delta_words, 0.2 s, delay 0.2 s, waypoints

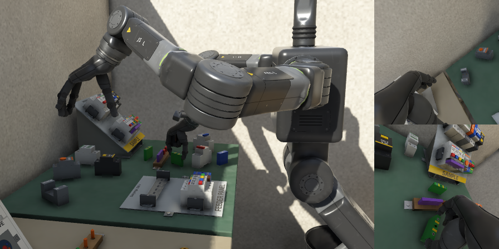R -33 413 1264, 0 100 1, -72 -1 69, 32, tips 15 14 124, 15 79 125, 6 43 73, -10 40 64, -21 39 58. L -228 173 852, 0 100 0, 99 0 -16, 96, tips 15 12 123, 21 -106 124, 4 -106 125, -13 -107 122, -28 -104 102. Base. Camera 458, 0 23 97, 100 -1 0

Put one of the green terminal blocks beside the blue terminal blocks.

R right 16 up 52 near 35 ccw 6 close 15t501516498i502485498m500500496r500500497l501500497 L right 1 tipaway 0 B500500500
